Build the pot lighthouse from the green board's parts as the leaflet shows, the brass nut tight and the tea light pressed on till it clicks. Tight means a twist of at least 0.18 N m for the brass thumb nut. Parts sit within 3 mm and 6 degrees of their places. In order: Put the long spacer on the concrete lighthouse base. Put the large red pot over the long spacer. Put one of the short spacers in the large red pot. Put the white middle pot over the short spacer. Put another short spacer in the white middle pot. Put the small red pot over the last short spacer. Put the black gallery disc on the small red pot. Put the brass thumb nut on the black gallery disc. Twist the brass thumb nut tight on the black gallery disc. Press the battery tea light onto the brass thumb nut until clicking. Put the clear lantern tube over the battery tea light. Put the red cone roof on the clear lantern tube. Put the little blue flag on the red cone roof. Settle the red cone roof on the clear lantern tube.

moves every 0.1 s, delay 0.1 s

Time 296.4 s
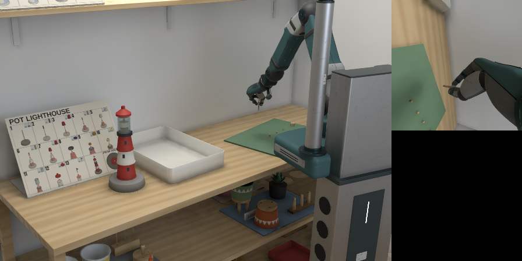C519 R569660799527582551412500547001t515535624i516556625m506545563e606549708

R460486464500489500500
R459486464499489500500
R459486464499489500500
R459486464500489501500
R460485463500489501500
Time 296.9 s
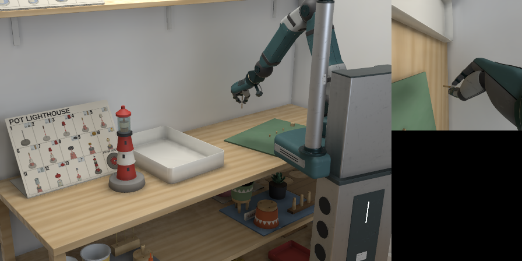C519 R548653780516582555404500528001t515535624i516556625m506545563e605545696

R460485463499488500500
R459486463499488500500
R459486464500488500500
R459486463500488500500
R459485463499489501500
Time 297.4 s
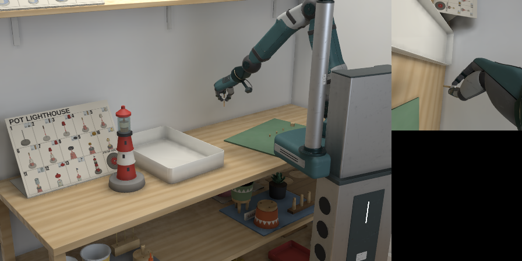C519 R527645761505582558400501507001t515535624i516556625m506545563e604543687

R459485463499489501500
R459485463500489500500
R459485463500489500500
R460486462500489500500
R460486462500489500500
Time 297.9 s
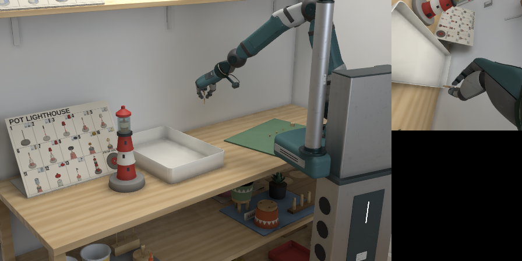C519 R507637745494582557401501488001t515535624i516556625m506545563e602543684

R460485462499490501500
R460485463499490501500
R460485463500490500500
R460486463500491500500
R461486462499491501500
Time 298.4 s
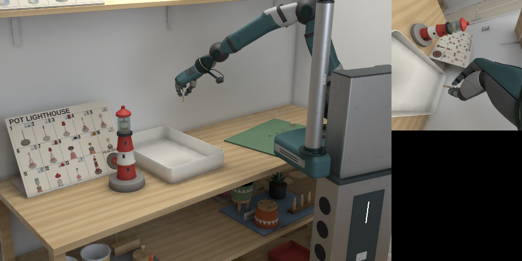C519 R484629724483582555405501469001t515535624i516556625m506545563e594545681

R461485462500492501500
R461485463500492501500
R462486463500492500500t503510497
R462486463500492500500
R462485463500493501500
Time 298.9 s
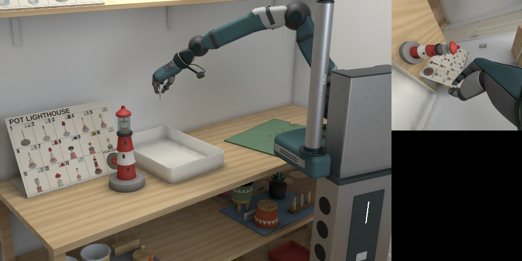C519 R462621705475582551411501455001t516535624i516556625m506545563e583550678

R462485463500493501500t501509497i501491497
R462487463500493500500t501508498i501492498
R462491464500494501500t501507498i501493498
R465495466500495501500t501508498i501492497
R470499470500495501500t501509497i502491496
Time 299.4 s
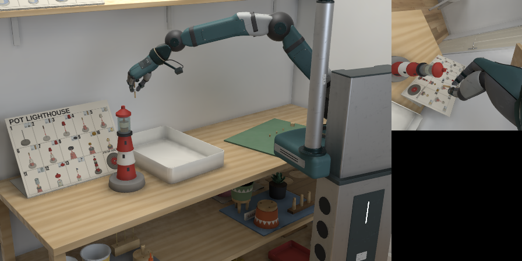C519 R441615686469582548417501444001t516534624i516556626m506545563e568560674

R478504479500497501500t501508498i501492497
R489509489t501510497i501491497
R497509496t501508498i501492498
R500504498t501505499i501495499
Ri501496499m500499502
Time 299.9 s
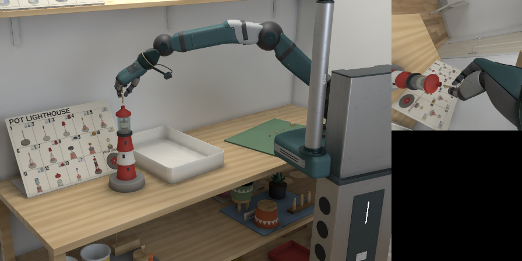C519 R435618680467582547419500442001t516534624i516557626m506545563e562565673

R500500499500500500500t500504499m500499503
hold
R501500500501499500500i500495498m500500502
R501501500502498501500
R501502499502498501500
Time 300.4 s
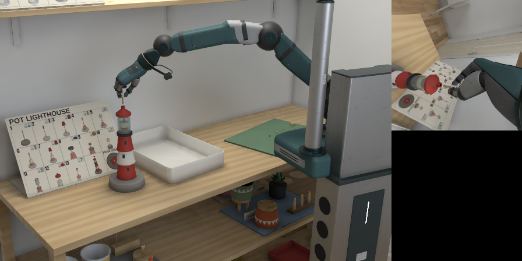C519 R435618680466581547420500441001t516534624i516557626m506544566e562564673

R501503498503497501500
R501502498503497501500
R501501499503497500500
R501501500502498500500
hold
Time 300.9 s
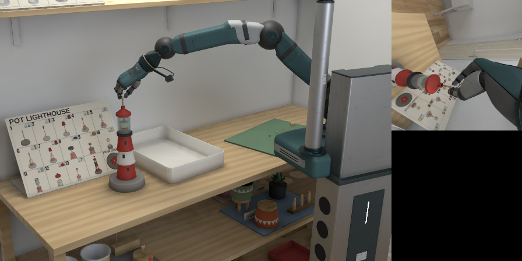C519 R435619679463578549422503437001t516534624i516557625m506544566e563564672

hold
R500499500
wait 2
R500501500501499499500
hold
R500502500
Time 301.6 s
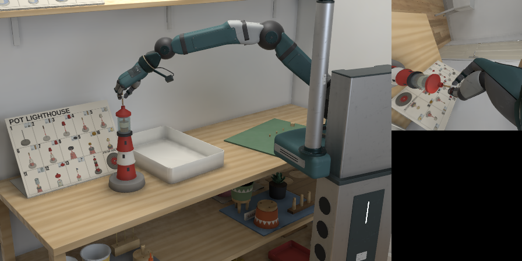C519 R435620679463578550423504436001t516534624i516557625m506544566e563564672

R500504500
R500505500
R500505500
R501505500
R501505500
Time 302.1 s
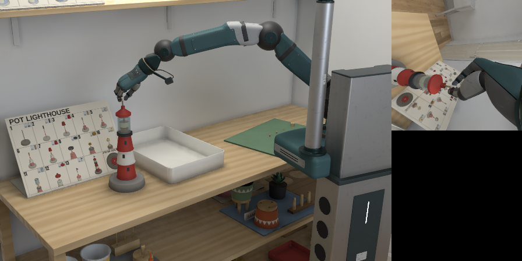C519 R435622679463578550423504436001t516534624i516557625m506544566e562564672

R500504500
R500505500
R500505500
R500504500
hold
